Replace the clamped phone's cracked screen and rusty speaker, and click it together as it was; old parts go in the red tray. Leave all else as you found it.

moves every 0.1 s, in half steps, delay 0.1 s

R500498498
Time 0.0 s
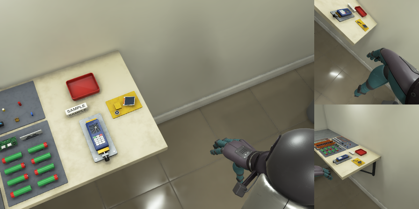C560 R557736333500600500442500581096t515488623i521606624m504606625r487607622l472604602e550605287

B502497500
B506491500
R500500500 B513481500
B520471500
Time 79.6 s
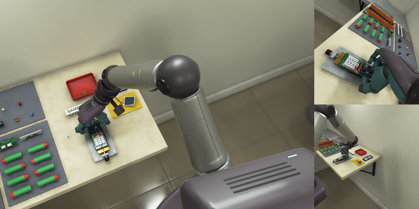C560 R451769377508599488410502457026t517519607i516576607m506543575r490540566l479539560e515654356

Rt501510500i501489501
Rt500502500i500498500m500500499r500500499l500500499
Rt500503500i500497500r499500500
Ri500499499
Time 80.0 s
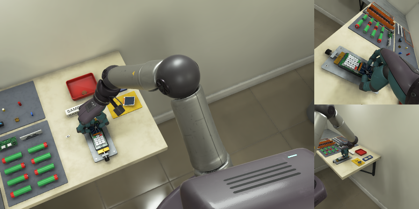C560 R451769377508599488410502457020t517522607i517571608m507543574r490540566l478539559e515654356

Rt500500499i501495499m500500499r500500499
Rt500502498i501493498m500500497r500500497l501500497
Rt500501500i500500501m500500501r501500500l501500500
Rt500503500i500499500m500500501
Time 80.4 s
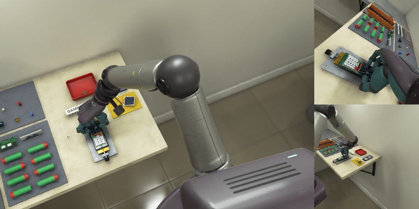C560 R451769377508599488410502457019t517522606i517569607m507543572r490540564l479539558e515654356

Rt500505499i500496499m500500499r500501499l500500499
Rt501506498i501494498m500500497r500500497
Rm500500497
Rt500507498i501493498m500500497r500500497l501501498
Rt500507498m500500497r500500497l501501498
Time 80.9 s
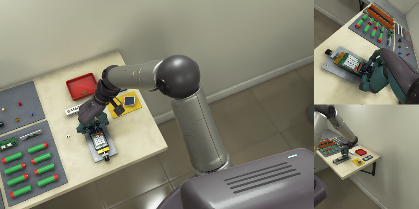C560 R451769377508599488410502457018t517523607i517569608m507543570r490540562l479540556e515654356

Rm500500497l501501498
Rm500500497r500500497l500500498
hold
R502498498m500500497r500501497l500500498
R502494498
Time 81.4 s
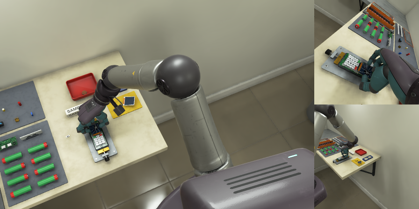C560 R451769377508599488410502457018t517523607i517569608m507543566r491540559l479540553e515654356

R502488498
R502480500m500501498r499501499l500501499
R502472504
R495466522500504500500
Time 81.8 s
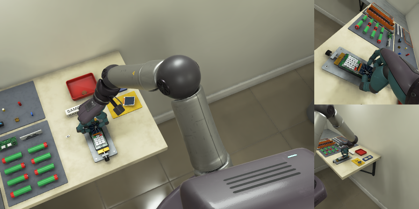C560 R451767377508599487410502457018t517523607i517569608m507544564r490541557l479541552e516653355

R486464545500510500500i501493497m500501499r500502499l500501499e504500506
R476470573500520500500
R469478596500530502500
R465488606500538502500
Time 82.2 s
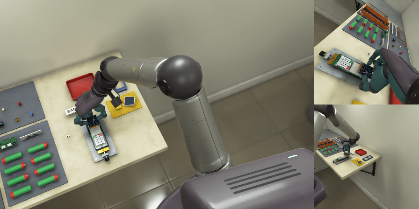C560 R448761385507599487407502464019t517523607i517569608m507545562r490543556l478542551e515655357

R466494610500542502500
R463498608500544502500
R466502610500542502500e478542535
R463510608500540502500e478550539
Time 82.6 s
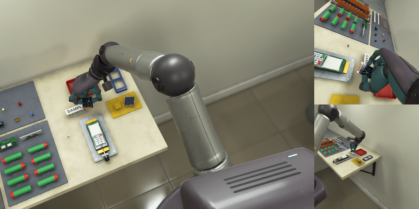C560 R442761404503599485401501488019t517523607i517569608m507545562r490543556l478542551e511661362

R467518606502534502500
R474524581502524502500
R483528553502514502500
R493520524
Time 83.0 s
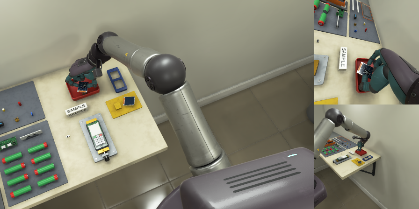C560 R436764420500599485400501506019t517523607i517569608m507545562r490543556l478542551e507669368

hold
hold
hold
R502500500500502500500
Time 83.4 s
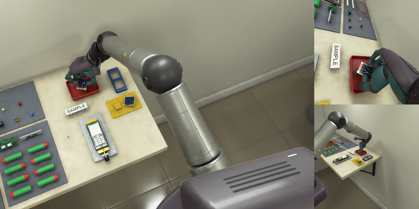C560 R435766423499599486400500508019t517523607i517569608m507545562r490543556l478542551e507671369

hold
R502504500
R500514498
R500526500
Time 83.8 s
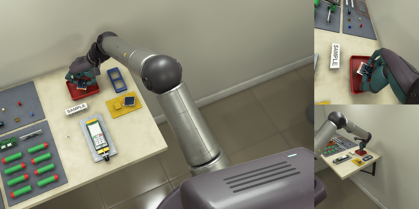C560 R435767423499599486400500509019t517523607i517569608m507545562r490543556l478542551e507671369

R500534500
R502532500500502502500
R502524500
R504516498
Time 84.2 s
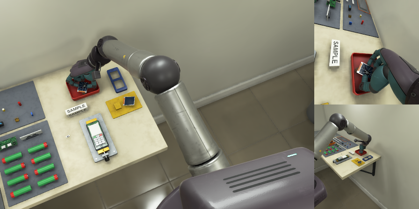C560 R435772423499599485400500509019t517523607i517569608m507545562r490543556l478542551e506674370

R502510498500500500500
hold
hold
hold
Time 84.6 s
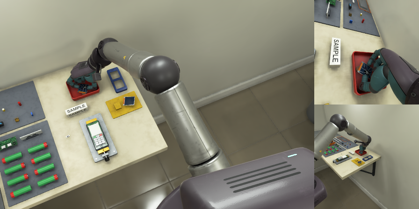C560 R435774423499599485400500509019t517523607i517569608m507545562r490543556l478542551e506674371

hold
hold
hold
hold
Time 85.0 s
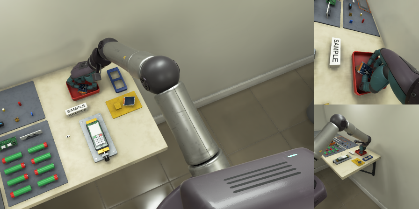C560 R435774423499599485400500509019t517523607i517569608m507545562r490543556l478542551e506674371

hold
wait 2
Rt500503499i500497499
Rt500499500i500501500
R502496500t500498500i500502500
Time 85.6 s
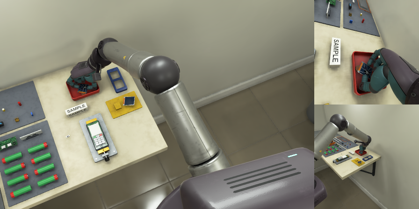C560 R435774423499599485400500509019t517523607i517569608m507545562r490543556l478542551e506674371

R502488500
R502474500i500501500
R502458498t500502500i500499500m500498508r500498504l500499504
R509448484500498500500t501513499i501488500m500498512r500497510l501497509e515468483
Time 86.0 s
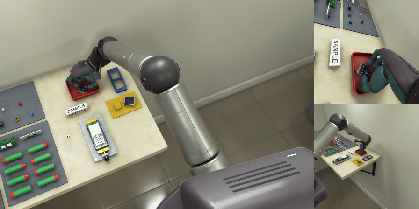C560 R435770423499599485400500509021t517521607i517571608m507545564r490543556l478542552e506673370

R518442459502492500500
R528448428504486500500i501495500
R537460402506480500500t500501500i500500499
R542476386508474500500t500495500i501498499m500501499r500500499l500500499
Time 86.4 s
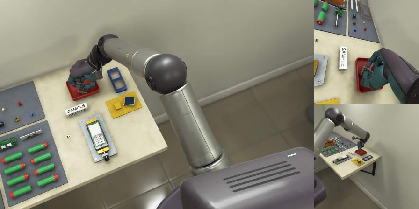C560 R439762413500599487400500503004t518534606i518562608m507543574r490540566l479539560e511662363

R546488379508468502500t500497500i500497500m500501500r500500501l500499500e542438452
R546494377508466502500t500502500l500499500e542446458
R548498379510464501500r500500501l500500501e542452460
R546498379510464501500t500502500
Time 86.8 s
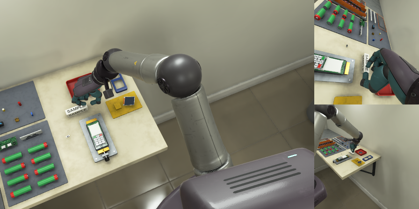C560 R446761392501600493401499484004t518533606i518559608m507544574r490540566l479538560e518652355

R548500379510466501500t500501499i500497499m500500499r500500499l500501499
R548504379508468502500t500501500i500499500m500499500r500500499l500500499
R546510379506472502500t500501499i500498499
R541518398504478502500t500501501i500501501r500500501
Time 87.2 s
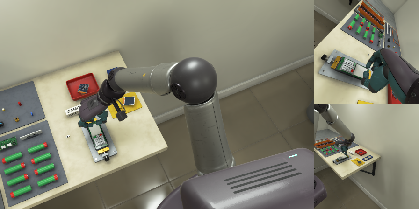C560 R453761372500600499406500465002t518534606i518558607m507543574r490540565l478539559e524645347

R530526424t500501500r500500501
R518524457500494500500
R509514482i500501500
R504504494500498500500
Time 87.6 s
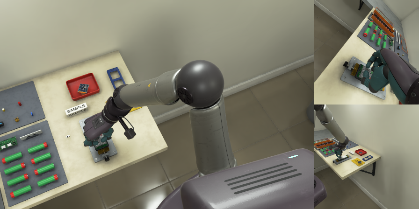C560 R457765362500600500409500460001t518535606i518559608m507543574r490540566l478539559e525644345

hold
hold
R504500496
R511502481500498500500e510498501
R518508467500496500500
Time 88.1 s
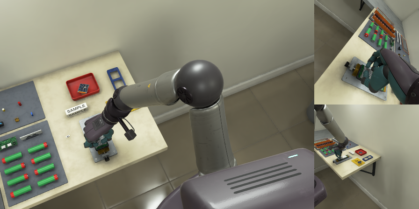C560 R457766361500600500409500459001t518535606i518559608m507543574r490540566l478539559e525644345

R518516469
R513522483
R506524494
R502520500
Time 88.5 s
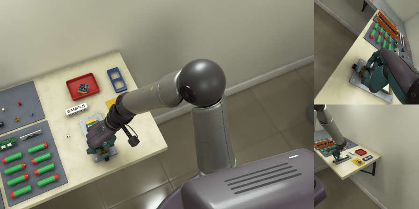C560 R459769358500600500409500457001t518535606i518559608m507543574r490540566l478539559e526645347

R502512500
R502508500
hold
hold
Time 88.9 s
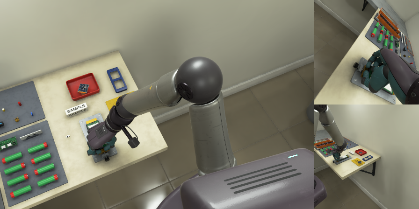C560 R459771358500600500410500457001t518535606i519559607m507543574r490540566l478539559e525646348

hold
Rt500504500i500496500
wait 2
Rt500502500i500496501
Ri500496501
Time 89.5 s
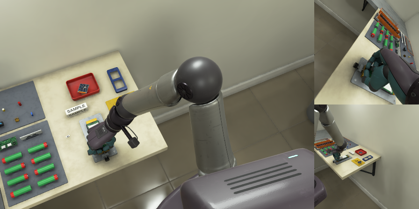C560 R459771358500600500410500457000t518539606i519555607m507543574r490540566l478539559e525646348

Rt500500501i500498501
Rt500499499i500500499r500500499
Rm500501499r500500498l501500499
Rm500501498
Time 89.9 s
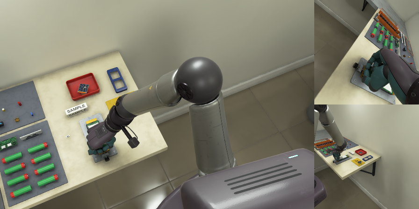C560 R459771358500600500410500457000t518538606i519554607m507543574r490540566l478539559e525646348

Rt500501500i500499500r500501498
Rl500501499
hold
hold
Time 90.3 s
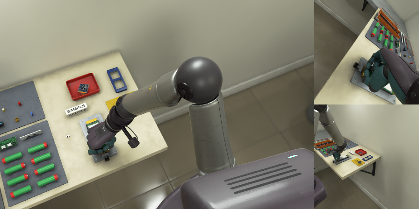C560 R459771358500600500409500457000t518538606i519554607m507544572r490541564l479539558e525646348

R502496498
R502494498
R502490498
R502486500
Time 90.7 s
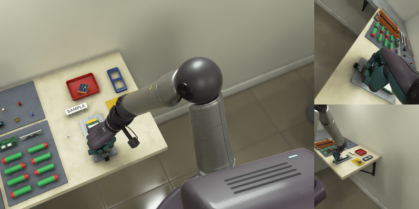C560 R459770358500600500409500457000t518538606i519554607m507544572r490541564l479540557e525645348

R500486506500502500500
R497488512500504500500
R493494518
R493498520
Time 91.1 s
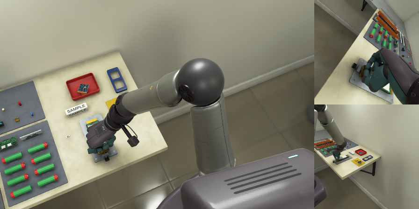C560 R459768359500600500409500459000t518538606i519554607m507544572r490541564l479540557e525645347

R495504514
hold
hold
R502500500t500499500i500501500
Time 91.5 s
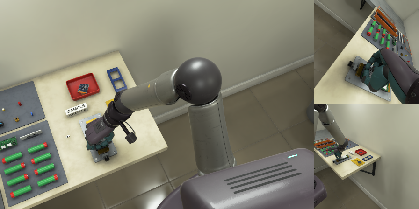C560 R458769361500600500409500459000t518538606i519554607m507544572r490541564l479540557e524646348

Rt500496500i500503500
hold
hold
Ri499502500
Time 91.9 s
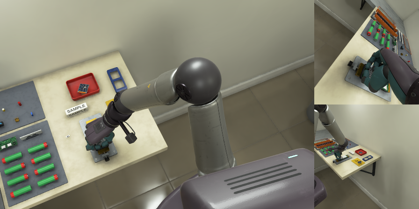C560 R458769361500600500409500459000t518536606i519556607m507544572r490541564l479540557e524646348

hold
Rt499499501
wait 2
R502496500
R502494500
R500494498494500496500
